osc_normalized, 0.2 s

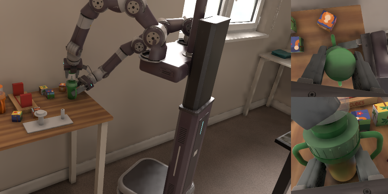R 506 283 43, 30 87 -40, 95 -32 0, 47. L 510 279 141, 39 -29 -87, -60 -80 0, 44. Base. Camera -595 1341 804, 45 -77 -45, -83 -55 12

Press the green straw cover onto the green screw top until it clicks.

[0.000, 0.000, 0.000, 0.000, 0.000, 0.000, 0.19, 0.000, -0.002, -0.070, 0.000, 0.000, 0.000, 0.26, 0.000, 0.000, 0.000]
